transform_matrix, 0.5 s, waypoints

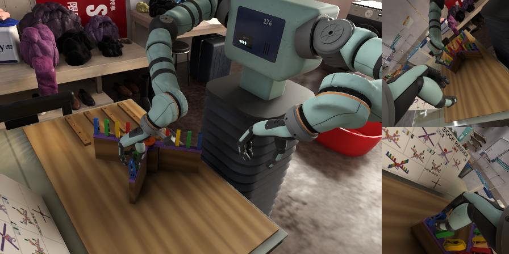R 546 35 169, 0 -1 -100, 84 -55 0, 8, tips 13 24 105, 13 54 106, 6 36 62. L 417 337 340, 0 -1 -100, -34 94 -1, 31, tips 12 -18 104, 18 -61 105, 4 -62 105. Base. Camera 831 577 703, -56 -62 -55, -78 62 9
right matrix: 0.547 0.837 -0.002 0.546 0.837 -0.547 -0.005 0.035 -0.006 0.002 -1.000 0.169; gripper: 0.008; thumb: 0.013 0.024 0.105; index: 0.013 0.054 0.106; middle: 0.006 0.036 0.062
left matrix: -0.941 -0.339 -0.004 0.417 -0.339 0.941 -0.008 0.337 0.007 -0.006 -1.000 0.340; gripper: 0.031; thumb: 0.012 -0.018 0.104; index: 0.018 -0.061 0.105; middle: 0.004 -0.062 0.105
base: 0.000 0.000 0.000

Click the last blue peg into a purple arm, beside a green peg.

right matrix: 0.533 0.846 0.001 0.545 0.846 -0.533 -0.004 0.035 -0.002 0.003 -1.000 0.165; gripper: 0.000; thumb: 0.014 0.037 0.101; index: 0.015 0.041 0.102; middle: 0.006 0.036 0.059
left matrix: -0.938 -0.347 0.001 0.417 -0.347 0.938 -0.004 0.336 0.001 -0.004 -1.000 0.341; index: 0.018 -0.060 0.105
base: 0.000 0.000 0.001
